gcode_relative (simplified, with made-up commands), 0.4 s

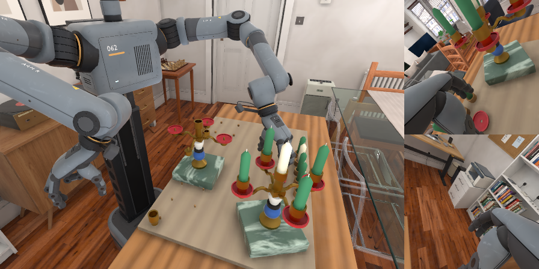R 416 -364 179, 0 0 -100, -51 -86 0, 69, tips 17 4 124, 27 89 125, 6 89 125, -13 40 67. L 653 142 121, 1 0 -100, -96 29 0, 91, tips 17 7 124, 29 -101 125, 6 -101 125, -13 -40 66. Base. Camera 869 -441 567, -57 63 -53, 75 67 -1

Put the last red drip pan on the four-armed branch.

T1 G91 G1 X0.0 Y0.0 Z0.0 A0.0 B0.0 C0.0 S69.2
T2 G91 G1 X29.8 Y19.3 Z-43.3 A0.1 B-0.2 C3.4 S91.1
